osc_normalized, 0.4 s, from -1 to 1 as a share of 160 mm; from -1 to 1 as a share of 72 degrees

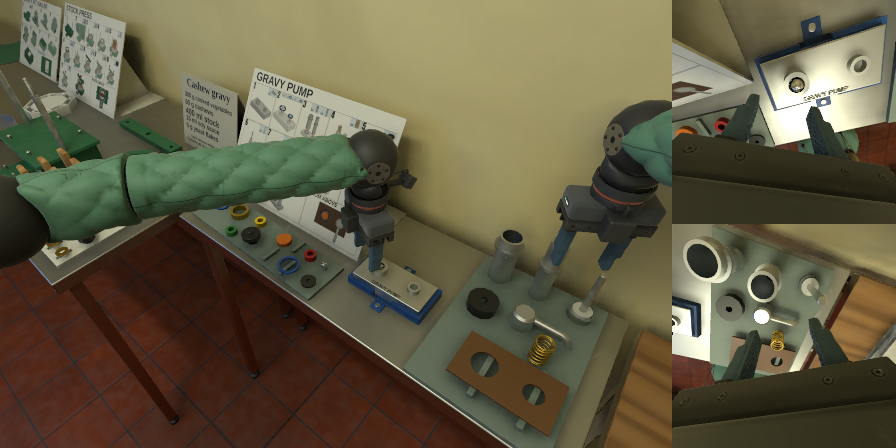R 784 -655 166, 0 0 -100, -1 -100 0, 58. L 837 -323 78, 0 0 -100, -87 -49 0, 58. Base. Camera 310 -368 637, 72 14 -68, 16 -99 -3

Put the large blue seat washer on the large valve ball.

[0.001, 0.008, 0.005, 0.000, 0.000, 0.000, -0.06, -0.001, 0.555, -0.011, -0.001, -0.004, 0.029, -0.05, 0.000, 0.000, -0.001]
